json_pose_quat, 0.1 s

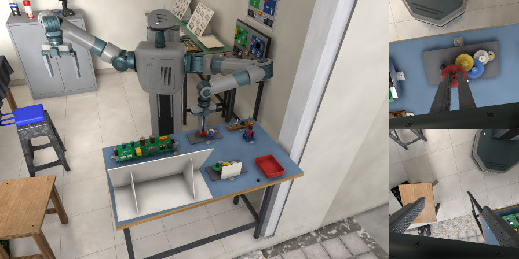R 405 -446 343, 0 0 -100, 0 100 0, 128. L 444 279 64, 0 0 -100, -40 92 0, 13. Base. Camera 1703 266 1013, -80 -2 -60, -5 100 3
{"right": {"position": [0.405, -0.446, 0.343], "rotation": [0.001, 0.000, -1.000, -0.001], "gripper": 0.128}, "left": {"position": [0.444, 0.279, 0.064], "rotation": [0.000, 0.205, -0.979, 0.001], "gripper": 0.013}, "base": [0.000, 0.000, 0.000]}

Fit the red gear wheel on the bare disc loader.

{"left": {"position": [0.445, 0.279, 0.064], "gripper": 0.000}}
